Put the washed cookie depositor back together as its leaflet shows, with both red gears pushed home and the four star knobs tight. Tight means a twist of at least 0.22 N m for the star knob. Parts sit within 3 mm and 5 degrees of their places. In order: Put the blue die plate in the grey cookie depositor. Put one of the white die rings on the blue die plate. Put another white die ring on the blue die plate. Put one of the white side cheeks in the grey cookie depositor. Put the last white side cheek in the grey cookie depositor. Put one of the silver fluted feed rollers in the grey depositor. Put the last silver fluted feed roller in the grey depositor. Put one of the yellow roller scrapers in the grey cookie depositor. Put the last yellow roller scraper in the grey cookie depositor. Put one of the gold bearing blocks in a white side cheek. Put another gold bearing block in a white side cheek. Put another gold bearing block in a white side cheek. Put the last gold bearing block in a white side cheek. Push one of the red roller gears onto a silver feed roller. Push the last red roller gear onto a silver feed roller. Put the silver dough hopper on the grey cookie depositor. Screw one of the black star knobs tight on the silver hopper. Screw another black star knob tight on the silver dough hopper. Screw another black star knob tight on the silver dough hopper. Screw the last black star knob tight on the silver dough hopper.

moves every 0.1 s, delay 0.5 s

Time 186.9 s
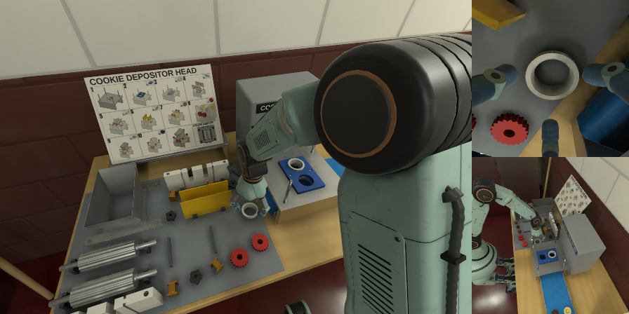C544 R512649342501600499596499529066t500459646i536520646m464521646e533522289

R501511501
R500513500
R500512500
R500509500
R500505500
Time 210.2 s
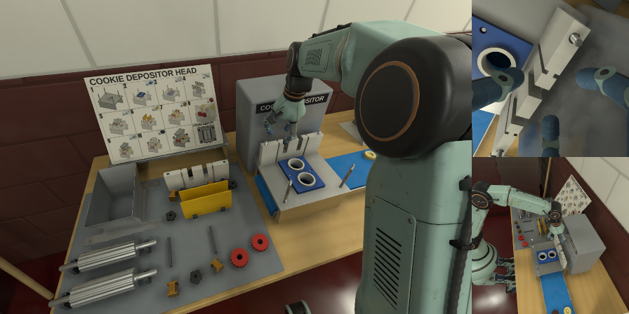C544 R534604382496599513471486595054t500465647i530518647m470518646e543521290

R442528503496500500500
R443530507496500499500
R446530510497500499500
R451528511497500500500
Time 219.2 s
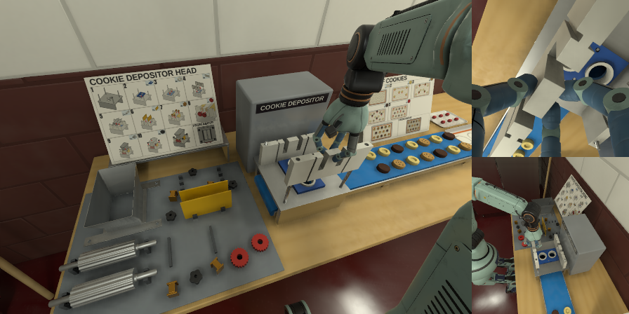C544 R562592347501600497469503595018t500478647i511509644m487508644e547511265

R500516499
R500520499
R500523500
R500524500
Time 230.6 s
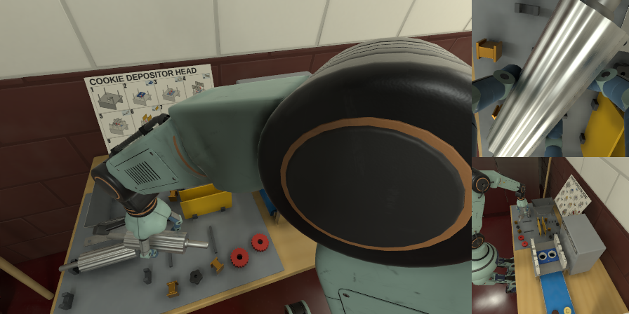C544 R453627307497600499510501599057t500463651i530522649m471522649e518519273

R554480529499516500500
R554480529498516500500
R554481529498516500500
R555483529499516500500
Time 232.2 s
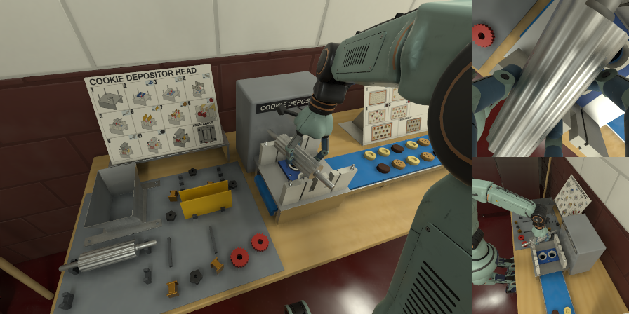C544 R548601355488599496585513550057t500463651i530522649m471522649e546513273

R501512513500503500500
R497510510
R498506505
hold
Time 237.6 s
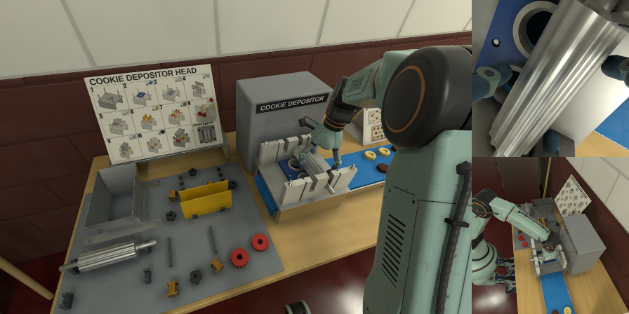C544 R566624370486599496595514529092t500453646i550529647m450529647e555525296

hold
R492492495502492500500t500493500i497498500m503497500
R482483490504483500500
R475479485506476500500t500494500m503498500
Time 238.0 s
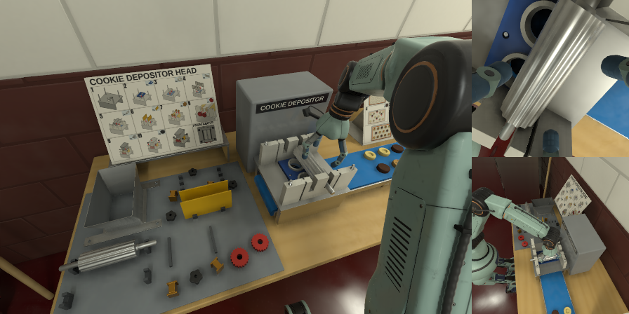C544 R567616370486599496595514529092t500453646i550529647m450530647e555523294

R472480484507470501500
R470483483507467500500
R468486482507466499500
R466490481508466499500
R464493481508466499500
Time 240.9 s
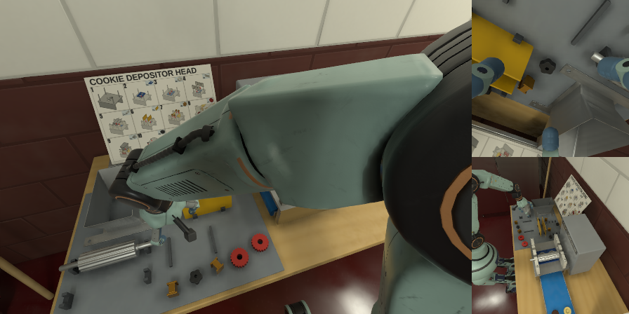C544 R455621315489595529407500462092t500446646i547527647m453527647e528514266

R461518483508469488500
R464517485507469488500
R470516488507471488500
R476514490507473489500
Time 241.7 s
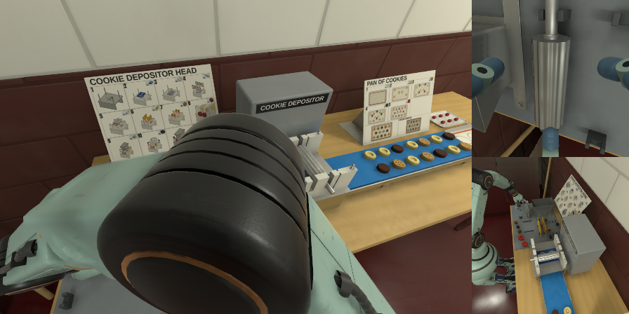C544 R418636299490592538484536408092t500446646i547527647m453527647e495529266

R500507503500499500500
hold
R500500500500500500500
hold
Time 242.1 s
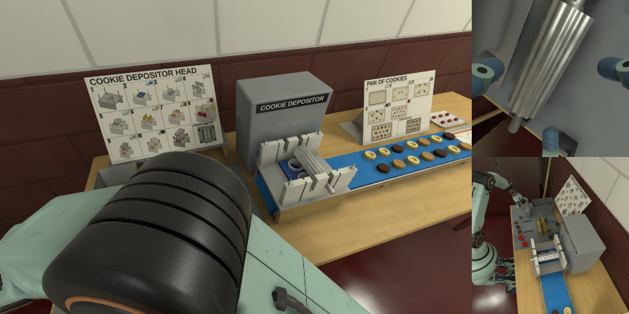C544 R410641296490590542522543413092t500446646i547527647m453527647e487536264

hold
R501503501
R501506502
R501508502500499500500
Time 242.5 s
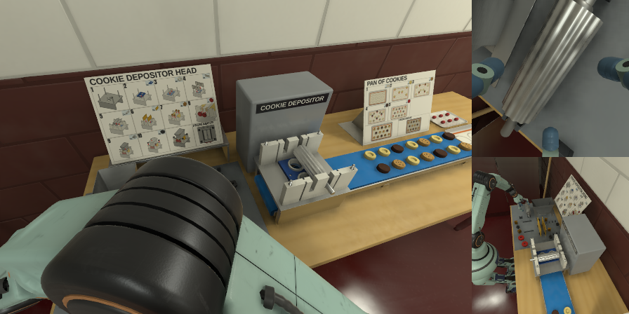C544 R409644297490590542526544414092t500446646i547527647m453527647e486537265

R501509503
R500514506
R498519509
R497519509
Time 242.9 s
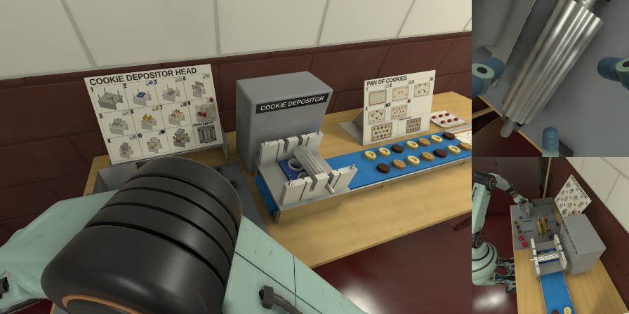C544 R409645297490590542527544414092t500446646i547527647m453527647e486537265

R498514506500500501500
R499507503
hold
R500500501
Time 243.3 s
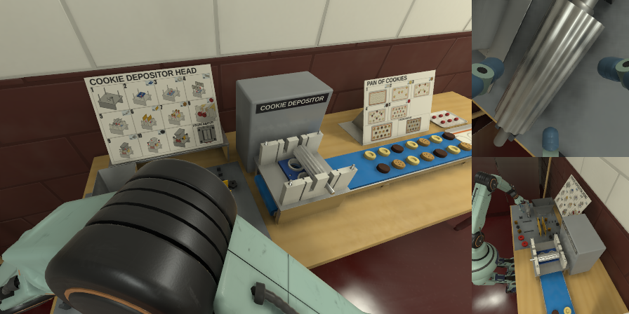C544 R410649299490590542527544414092t500446646i547527647m453527647e484539266

hold
Rt500510500i492495500m509494500
Rt500521502i485491501m501499500
Rt500520501i485491500m516491500
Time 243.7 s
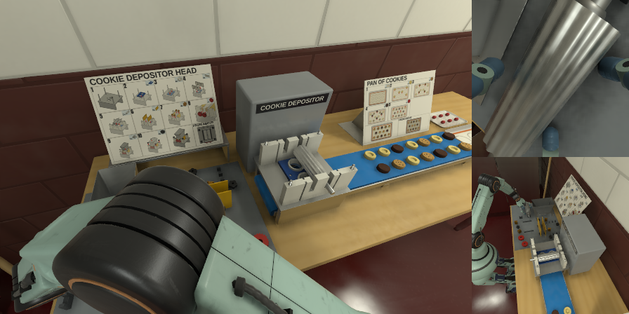C544 R409656302489590542527544414092t500446646i547527647m453527647e482543268

Rt500520500i486492500m515492500
Rt500523498i486491499m515492500
Rt500523497i487489499m514490499
Ri492489498m513487497
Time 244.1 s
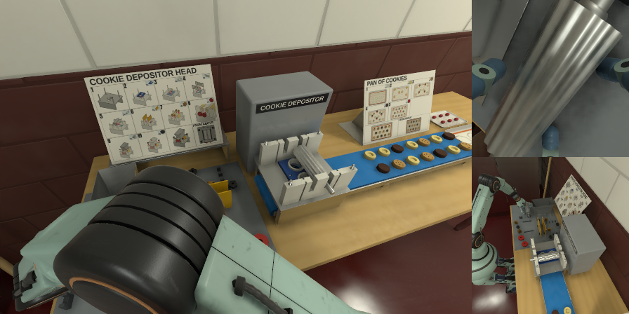C544 R409656302489590542527544414083t500451647i544525647m457525647e482543268

Ri496489498m511486497
Ri498489498m507487497
Ri499490499m505488498
hold
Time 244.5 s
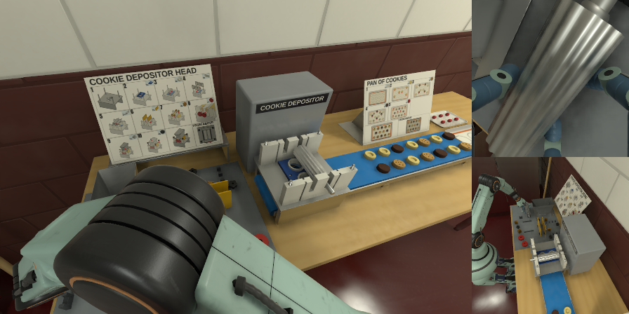C544 R409655302489590543527544414060t500461650i530522648m468522648e482543268

hold
R500499499
R500496500
R500491501
R500485500
R501477495
R503470491500501500500
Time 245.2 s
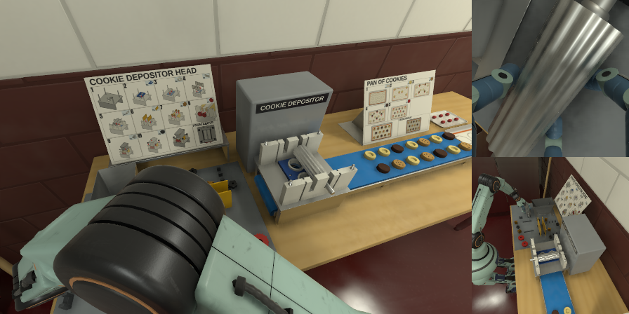C544 R409655302489590543527544414058t500461651i530521648m471521648e482543268

R510472495500504499500
R519478501499509499500
R532480508499512499500
R543477513500514499500
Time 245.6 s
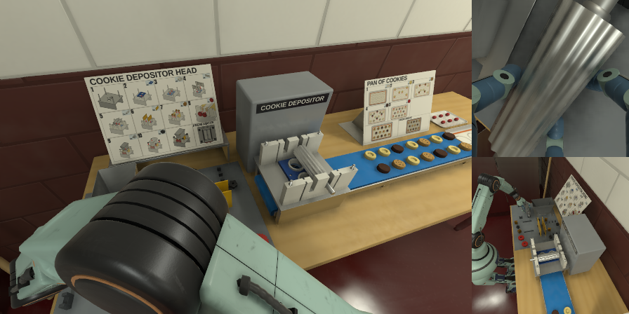C544 R409652302489590542527544414059t500463651i530523649m471523649e483541268

R550475517501516499500
R552475519502516499500
R553476520502516498500
R553476521503517498500
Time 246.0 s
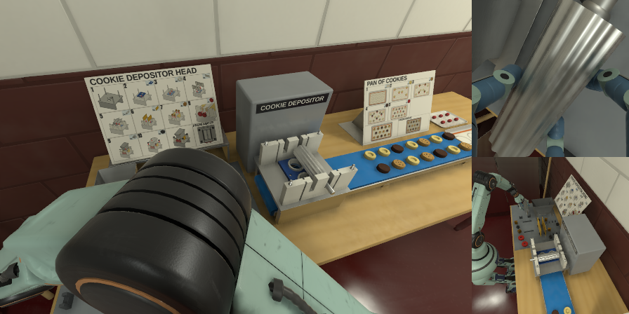C544 R413642301492590542521543412059t500463651i531523649m471523649e489535266

R555476522503517498500
R554477523503517498500
R554478523503518498500
R554479524502518499500
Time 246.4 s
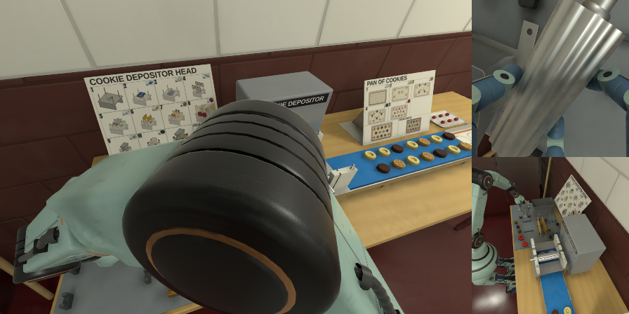C544 R434632307503590544502544410059t500463651i531523649m471523649e502525268

R553480524502517499500
R553480525503518498500
R554481525503518498500
R554483526503518498500
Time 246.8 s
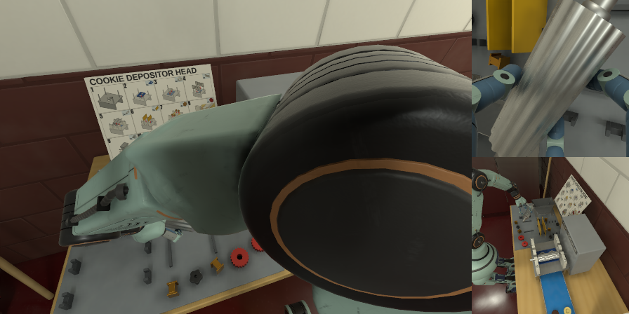C544 R457623317515588545480547414059t500463651i531523649m471523649e516518268

R555484526503518498500
R555485526502518497500
R555486527502517497500
R556486528503517497500
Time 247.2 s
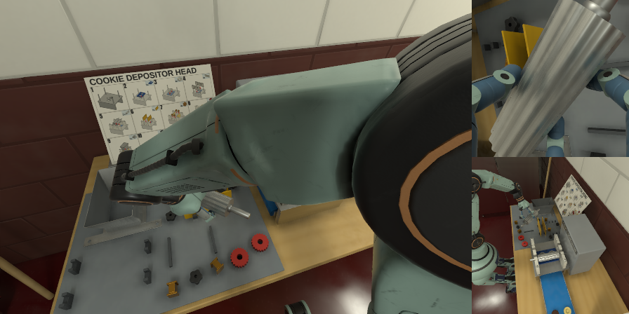C544 R481615327528587541459550423059t500463651i531523649m471523649e529514267

R556487527503517496500
R555489526502516496500
R552491526502516496500
R548493524503514496500
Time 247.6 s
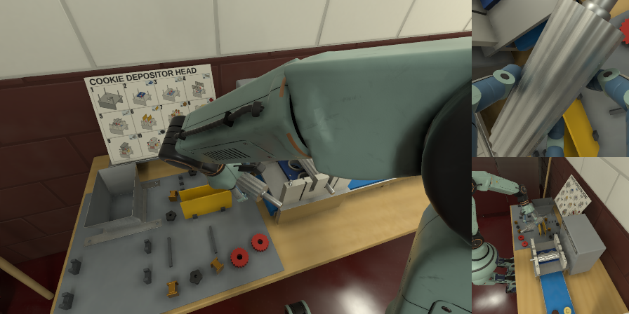C544 R505609338539585535442552438059t500463651i531523649m472523649e536512266

R541495521503512496500
R532498517503511496500
R520504515503508496500
R507510514502505497500
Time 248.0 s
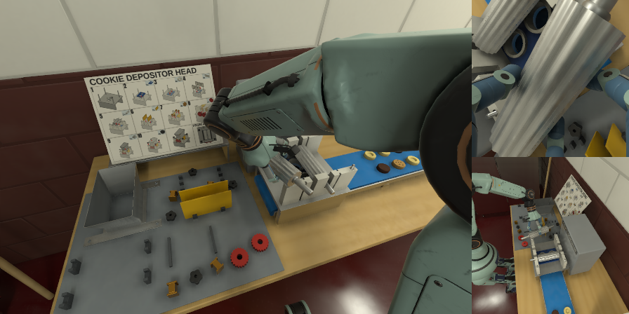C544 R529604349550583526430556456059t500463651i531523649m472524649e539512268

R500512513
R498511510501501499500
R498505505
hold
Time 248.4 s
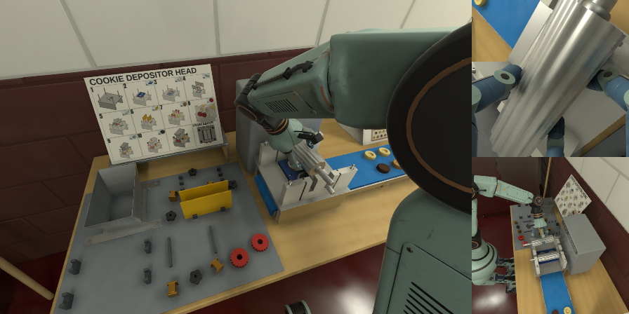C544 R547602358558580518426561472059t500463651i531523649m472524649e539514274

hold
hold
R498501502501500500500
R497505504501501501500
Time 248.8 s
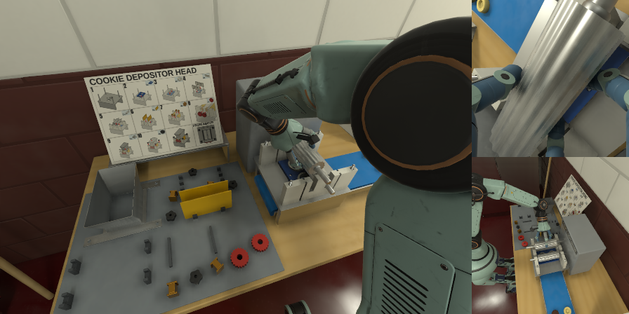C544 R549607363561578516426563476059t500463651i531523649m472524649e537517281

R497507503
R499507501
R499506499
R500505499
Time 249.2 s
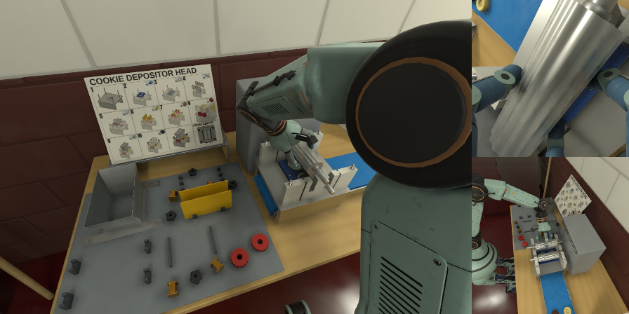C544 R549608364561578517426563477059t500463651i531523649m472524649e537518281

R500505499
R500505500
R499505500
R499505499
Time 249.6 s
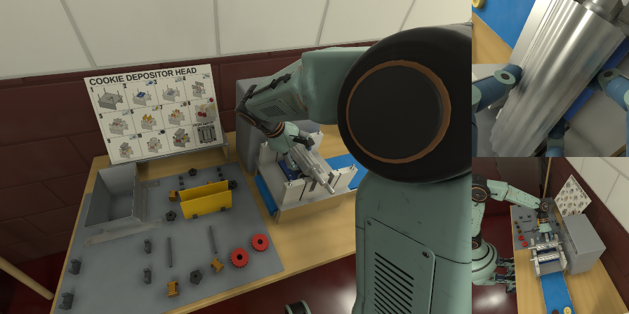C544 R548611365560578517425562478059t500463651i531523649m472524649e536519283

R499507499
R500508499
R500505500
hold
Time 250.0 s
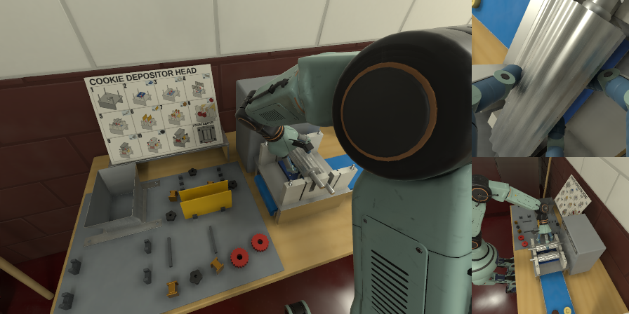C544 R548614365560578517425563478059t500463651i531523649m472524649e536520285

hold
hold
R500504499
R500510499
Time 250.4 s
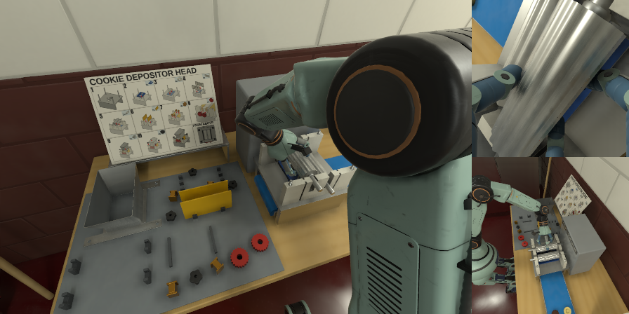C544 R548618365560578517425563478059t500463651i531523649m472524649e535521286

R499512500
R499511500
R499509499
R500506499
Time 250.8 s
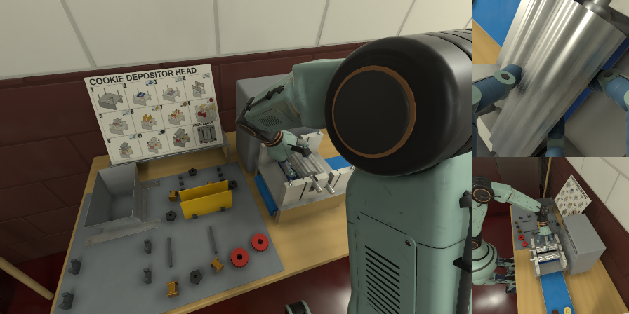C544 R548619365560578517425562478059t500463651i531523649m472524649e535521287

R500504499
hold
hold
R500500500
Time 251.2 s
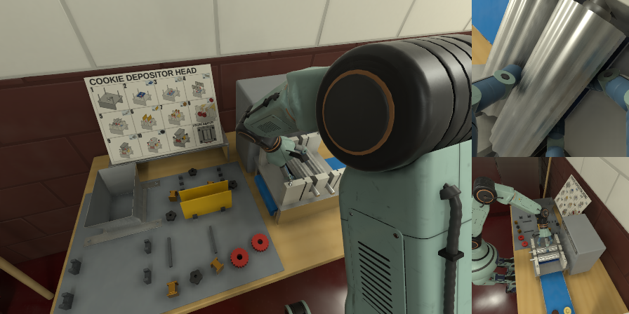C544 R548625365560578517425563478059t500463651i531523649m472524649e534522289

hold
hold
Rt500499499i510506500m490506500
Rt500479497i520512500m480512500
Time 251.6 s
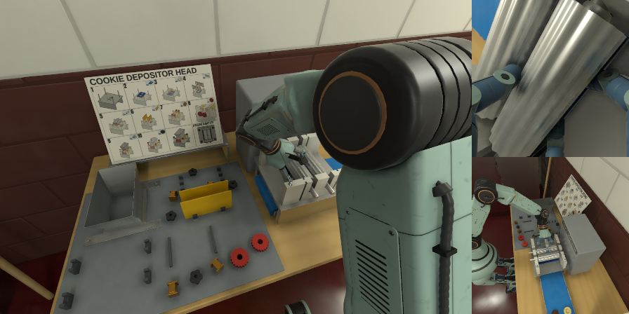C544 R548626365561578517425563478059t500463651i531524649m472524649e534523290

Rt500480497i521511500m479511500
R501501500t500478497i521511498m479511498
R501502500t500493498i508502498m490503498
Rt500507499i501497498m497497498
Rt500514500i497494499m501494499
Rt500513500
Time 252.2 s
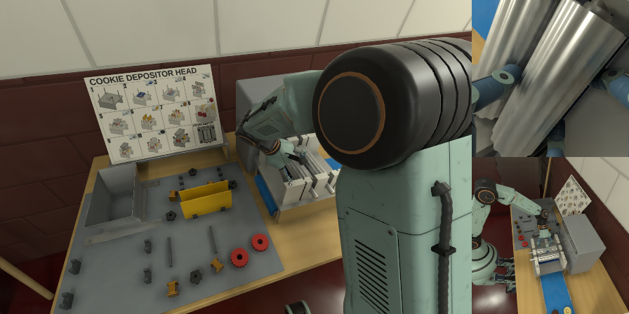C544 R548626365561578517426563478073t500460650i538528649m464528649e533523290

Rm500497500
Rt500507499
hold
Rt500501500i500499500
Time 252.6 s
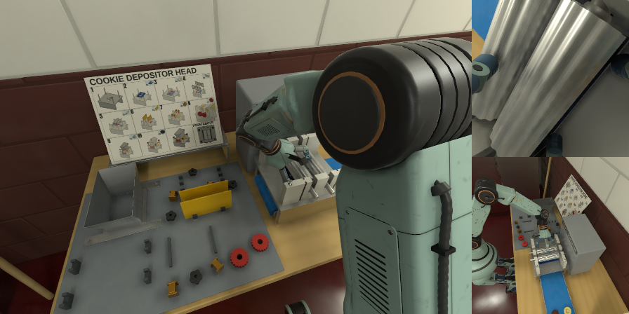C544 R548627365560578517425563478107t500443647i554535648m447536647e533523290

R499498500
R494492498
R488484496
R484480495
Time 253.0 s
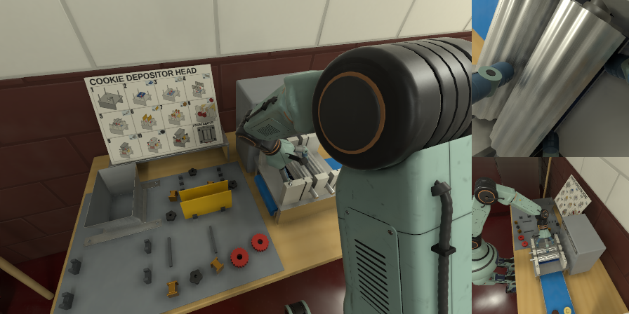C544 R548627365560578517425563478094t500456647i552531647m448531647e534523290

R485481496
R491488498
R497496499
hold
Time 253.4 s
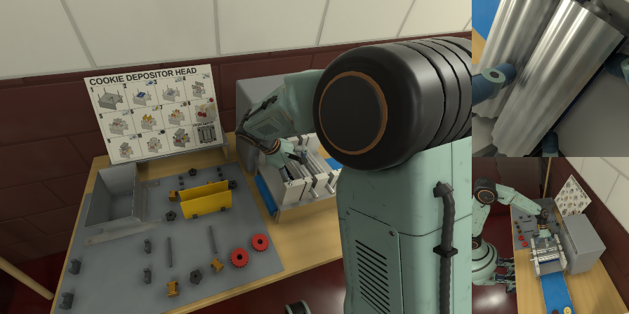C544 R547625364560578517425563478093t500457647i552530647m448530647e533523290

hold
R488501495503506504500t500512500i491495500m509495500
R475502489506513508500
R466502486508518512500t500513500i490495500m509495500
